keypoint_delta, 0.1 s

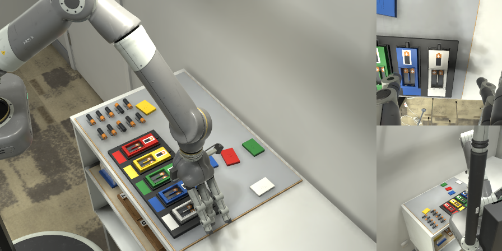R -14 1162 927, 0 100 0, 56 0 -83, 152, tips 0 -91 177, 30 121 160, 0 90 178, -30 120 161. Base. Camera 1248, -2 69 72, 100 2 0

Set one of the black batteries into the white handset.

R499500502t500503499i500504496m500496500r500504496
